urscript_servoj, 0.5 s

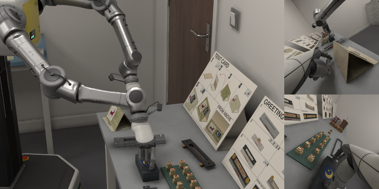R joints 44 47 -32 48 22 -72 79, 724 -670 53, 2 -1 -100, 30 -95 2, 46, tips 12 8 130, 16 92 132, 7 47 81, -11 43 71. L joints 98 0 -128 57 -132 -9 -99, 619 -229 11, 2 -22 -98, -41 89 -21, 0, tips 27 -85 103, 31 -119 131, 5 -44 70, -11 -41 63. Torso joints 720. Base. Camera 832 -2085 969, -8 91 -42, 100 9 -1
servoj([0.7690, 0.8279, -0.5513, 0.8358, 0.3916, -1.2602, 1.3749]) # right
rq_move(143) # right
set_thumb([0.012, 0.008, 0.130]) # right
set_index([0.016, 0.092, 0.132]) # right
set_middle([0.007, 0.047, 0.081]) # right
set_ring([-0.011, 0.043, 0.071]) # right
servoj([1.7145, 0.0036, -2.2296, 0.9875, -2.3058, -0.1647, -1.7270]) # left
rq_move(255) # left
set_thumb([0.027, -0.085, 0.103]) # left
set_index([0.031, -0.119, 0.131]) # left
set_middle([0.005, -0.044, 0.070]) # left
set_ring([-0.011, -0.041, 0.063]) # left
set_torso([0.720])
set_base([0.000, 0.000, 0.0000])

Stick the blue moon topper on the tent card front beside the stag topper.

servoj([0.7522, 0.8396, -0.5379, 0.8951, 0.3835, -1.2994, 1.3868]) # right
rq_move(145) # right
set_thumb([0.012, 0.009, 0.132]) # right
set_index([0.016, 0.092, 0.133]) # right
servoj([1.7147, 0.0045, -2.2284, 0.9891, -2.3055, -0.1637, -1.7284]) # left
set_thumb([0.027, -0.085, 0.102]) # left
set_index([0.032, -0.118, 0.132]) # left
set_middle([0.006, -0.043, 0.070]) # left
